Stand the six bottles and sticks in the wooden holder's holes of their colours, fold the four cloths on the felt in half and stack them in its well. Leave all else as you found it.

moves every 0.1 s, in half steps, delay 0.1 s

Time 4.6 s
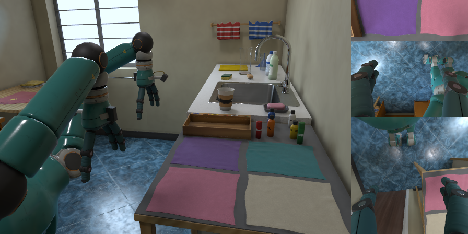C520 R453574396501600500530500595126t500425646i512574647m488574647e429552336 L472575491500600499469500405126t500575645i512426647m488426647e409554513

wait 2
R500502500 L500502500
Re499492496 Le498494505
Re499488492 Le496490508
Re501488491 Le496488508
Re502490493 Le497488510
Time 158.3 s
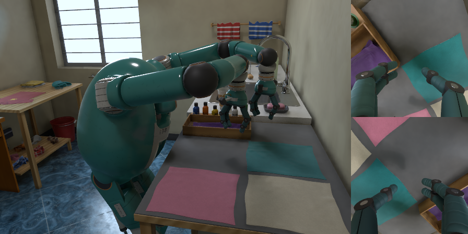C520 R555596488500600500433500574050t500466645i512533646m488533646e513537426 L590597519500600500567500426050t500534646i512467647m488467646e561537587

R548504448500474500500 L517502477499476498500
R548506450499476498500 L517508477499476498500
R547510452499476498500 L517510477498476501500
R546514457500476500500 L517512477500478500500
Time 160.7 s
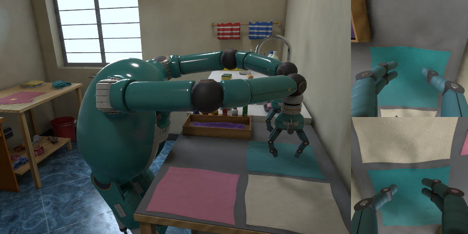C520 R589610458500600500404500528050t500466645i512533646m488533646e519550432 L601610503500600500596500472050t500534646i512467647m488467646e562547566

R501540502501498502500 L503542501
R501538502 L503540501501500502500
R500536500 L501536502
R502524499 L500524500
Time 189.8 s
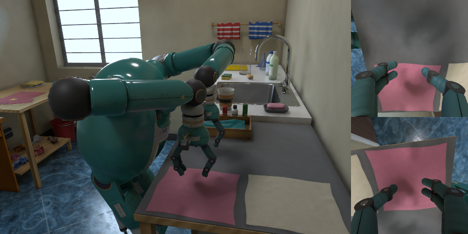C520 R507603423500600501405500531050t500466645i512533646m488533646e440535390 L521603468500600500595500469050t500534645i512467646m488467647e547533536

R487512462497496499500 L481512464
R488512466 L483510468498498501500
R490510470500498500500 L486510471498498501500
R491508474 L489510474
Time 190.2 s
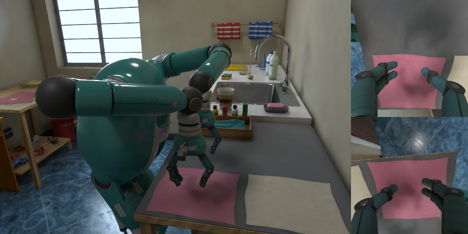C520 R505605415500600500404500528050t500466645i512533646m488533646e435534391 L517605460500600500596500472050t500534645i512467646m488467647e542536529

R492508477 L490508478500498500500
R495504487 L494504487
hold
hold
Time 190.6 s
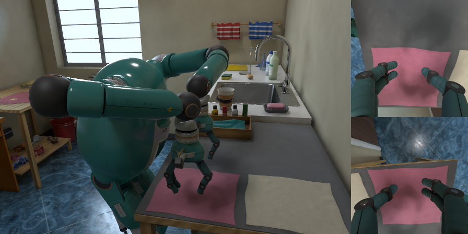C520 R503607410500600500404500528050t500466645i512533646m488533646e433534392 L515606456500600500596500473050t500534645i512467646m488467647e540537526

hold
hold
R498510501 L500510500
R499522503 L500522500
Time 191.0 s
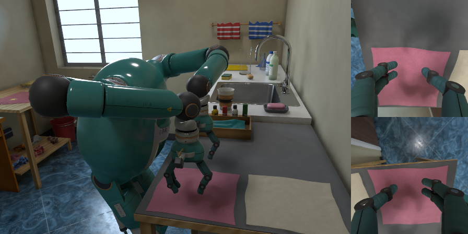C520 R503607411500600500404500528050t500466645i512533646m488533646e433534392 L515607456500600500596500473050t500534645i512467646m488467647e540537526

R499532503 L500532500
R501536502 L500538500
R499540503 L501540502
R499538503 L501538502
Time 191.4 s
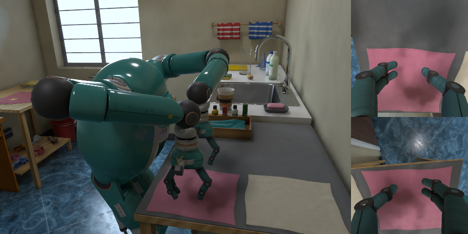C520 R503614411500600500404500528050t500466645i512533646m488533646e435536391 L515614456500600500596500473050t500534645i512467646m488467647e540541525

R499532503 L498534501
R499526503 L498528501
R500516500 L500516500
R500508500 L502508499
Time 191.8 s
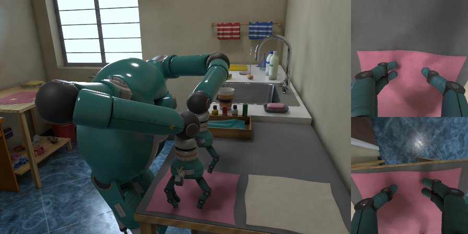C520 R503621412500600500404500528050t500466645i512533646m488533646e436537390 L515621456500600500596500473050t500534645i512467646m488467647e541544525

R500508500 L500506500
R500508500 L500508500
R500508500 L500508500
R500506500 L500506500
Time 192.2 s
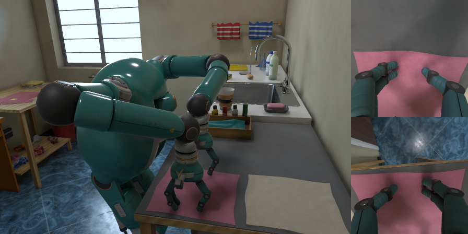C520 R503622412500600500404500528050t500466645i512534646m488533646e437538390 L515622456500600500596500473050t500534645i512467646m488467647e540545524

L500504500
Ri500499501
Rt500499500m500500501
hold
Rt500501500i500497500m500498500
Rt500508498i500494499m500494499 L502502499500500500500t500495500i500504500m500504500
Rt500517496i500488498m500488498 Lt500498500i500502500m500502500
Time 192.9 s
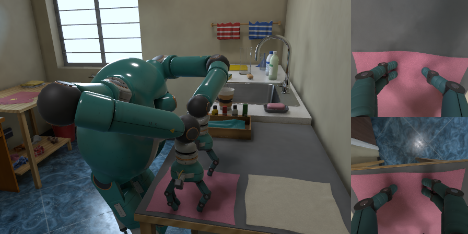C520 R503622412500600500404500528049t500466645i512533646m488533647e437538390 L515623456500600500596500473050t500534645i512467646m488467646e541546524

Rt500522494i500483497m500483497 Lt500492499i500506499m500506499
Rt500518495i500483497m500484497 Lt500499500i500502500m500503500
Rt500489504i500503502m500505502 Lt500495499i500504500m500505500
Ri500510503 Lt500502501i500500501m500502501
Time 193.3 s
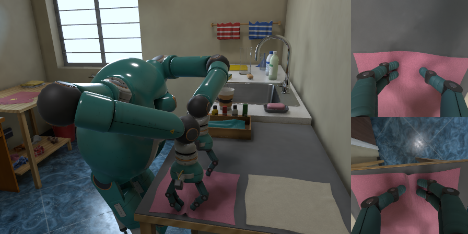C520 R503623412500600500404500528013t500488640i512519644m488517644e437538390 L515623456499600500596501472042t500529645i512471646m488469646e541546524

Ri500513503
Rt500492501i500512502m500510501
Rt500494501i500511502m500508501 Lm500502500
R500500500t500495501i500510502m500508501 L500500500500500500500m500503500
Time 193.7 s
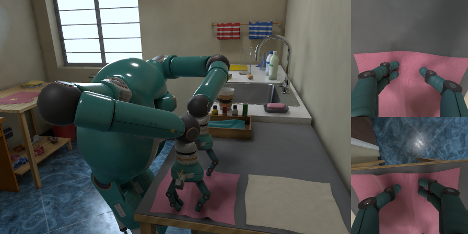C520 R503622412500600500404501528038t500472645i512527646m488527646e437538390 L515623456499600500596501473043t500530646i512471647m488470647e541546525

Rt500498500i500510502
Rt500499500
Rt500501500m500499500
Rm500498500
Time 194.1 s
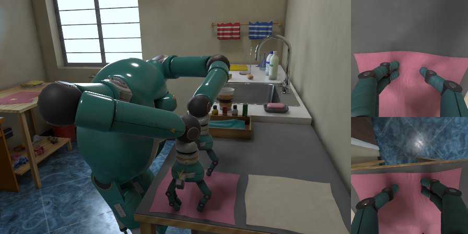C520 R503622412500600500404500528046t500469646i512531647m488533647e437538390 L515623456499600500596501473042t500530646i512471647m488471647e541546525

Rt500499500i500506501 Lm500502500
R497504499t500499500 L500502500
R497504499501500502500 L500504500501500502500
R498506501
Ri500505501 Lm500501500
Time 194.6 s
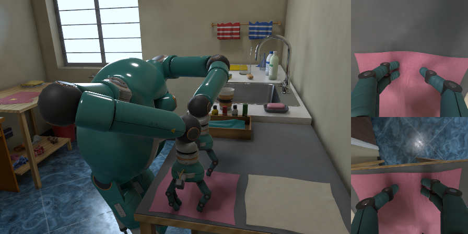C520 R503622412499600500404499528046t500468646i512532647m488531647e438538390 L515623456498600500596502473041t500530646i512471647m488472647e541546525

Rt500502500i500502501m500497500 Lt500498500i500502500m500503500
Rt500505500i500495500m500494500 Lt500495500i500505500m500506500
Li500505500
Rt500506500i500494500m500494500 Lt500494500i500505500
Rt500506500i500494500m500494500 Lt500494500i500505500m500506500
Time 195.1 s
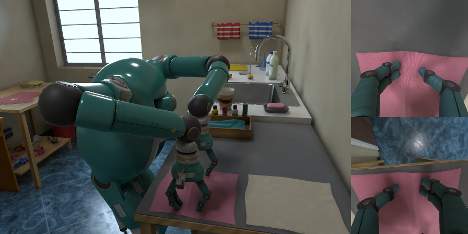C520 R503622412499600500404499528041t500471646i512530647m488527647e437538390 L515623457498600500596502472035t500526646i512476647m488474647e541546525

Rt500506499i500494499m500493499 Lt500494500i500505500m500506500
Rt500507499i500494499m500493499 Lt500494500i500505500m500502500
Ri500494499m500493499 Lt500494500i500505500
R499504498t500503500i500495500 L504504499t500494500i500506500m500502499
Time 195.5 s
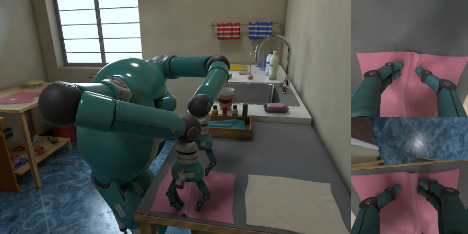C520 R503622412500600500404500528032t500475646i512525646m488523647e437538390 L515623457498600500596502472026t500520646i512481647m488473648e541546525

Rt500500499i500495500m500494500 Lt500493499i500506500m500502499
Rt500499500i500495500m500494500 Lt500493499i500506500
Ri500495500m500494500 Lt500496500i500506500
Ri500495500m500494500 Lt500499500i500506500
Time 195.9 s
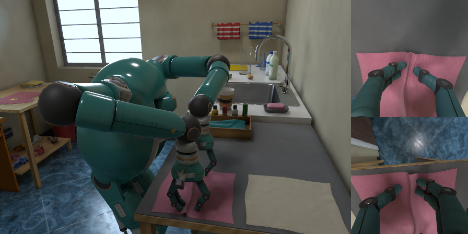C520 R503622412499600500404499528028t500474646i512520647m488518647e437538390 L516623456499600500596501473017t500515646i512487647m488475647e541546525

Ri500495500m500493499 Li500506500
Ri500495500m500498499 Lt500500499i500506499
Ri500495500 Li500506499
Ri500495500 Li500506499
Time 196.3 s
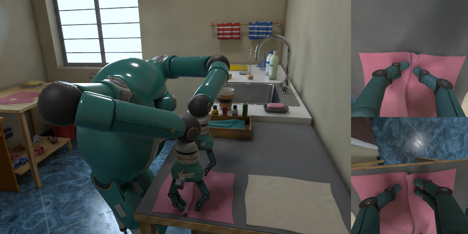C520 R503622412499600500404499528025t500474646i512516647m488516647e437538390 L515623456499600500596501473015t500516646i512493647m488475647e541546525

Ri500494500 Li500505500
Rt500503499i500497499m500498499 Li500503500
Rt500507498i500495498m500495499 Lt500496499i500502499m500503500
Rt500509497i500493497m500493498 Lt500492498i500504498m500506499
